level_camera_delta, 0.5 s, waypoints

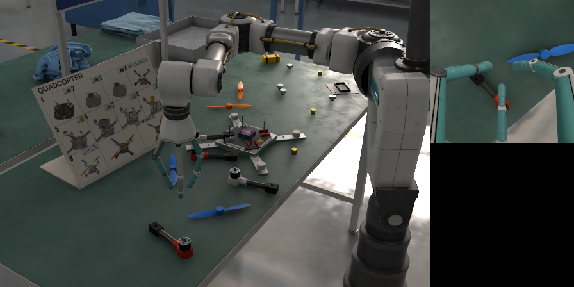R -90 720 1066, 0 100 2, 91 1 -41, 38, tips 0 -25 199, 22 13 199, -22 12 199. Base. Camera 817, 0 49 87, 100 0 0

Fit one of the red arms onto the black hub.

R481525411498475500499t500500500i500500500m500500500 B500500500
